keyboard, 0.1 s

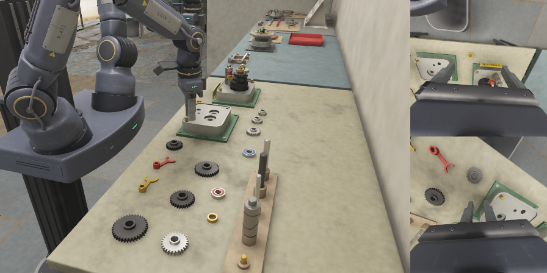R -43 408 866, 0 100 0, -29 0 96, 24. L -45 290 1226, 0 100 0, 29 0 96, 110. Base. Camera 1358, 0 49 87, 100 0 0

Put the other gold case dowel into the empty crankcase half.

R> d6 r3 s24 e4
